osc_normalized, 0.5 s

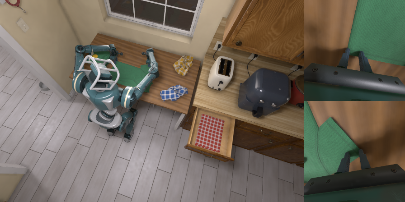R 609 -204 819, 0 0 -100, 100 0 0, 27. L 530 164 819, 0 0 -100, -100 -1 0, 27. Base. Camera -454 -548 2278, 41 11 -91, 31 -95 2

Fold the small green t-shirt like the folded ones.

[0.000, 0.000, -0.039, 0.000, 0.000, 0.000, 0.52, 0.001, 0.000, -0.039, 0.000, 0.000, 0.000, 0.56, 0.000, 0.000, 0.000]
